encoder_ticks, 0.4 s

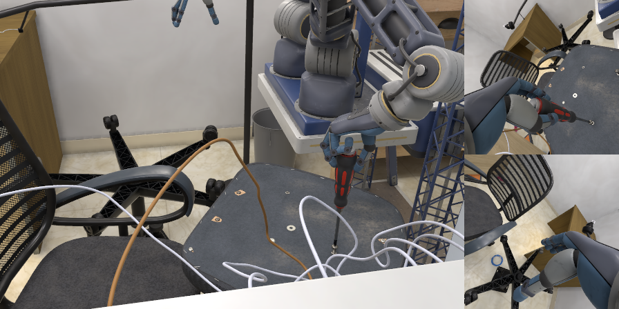R joints -19 -14 11 132 -29 32 50, 521 8 951, 0 0 -100, 100 0 0, 81, tips 13 -10 103, 18 89 104, 3 90 105, -11 90 102. L joints 60 40 -37 85 -133 -97 31, 336 579 862, 4 -2 -100, -73 68 -4, 21, tips 13 -20 104, 20 -53 105, 5 -55 105, -8 -36 47. Torso joints 360. Camera 650 1224 1289, -16 -84 -51, -98 18 1
1837,1890,2168,3548,1723,2412,2616,81,13,-10,103,18,89,104,3,90,105,-11,90,102,2734,2499,1631,3016,537,948,2401,21,13,-20,104,20,-53,105,5,-55,105,-8,-36,47,360

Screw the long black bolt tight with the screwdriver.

1837,1890,2169,3548,1722,2413,2616,81,13,-10,103,18,89,104,3,90,105,-11,90,102,2736,2548,1677,2904,390,841,2209,6,14,-42,97,19,-48,104,5,-39,98,-8,-36,47,360
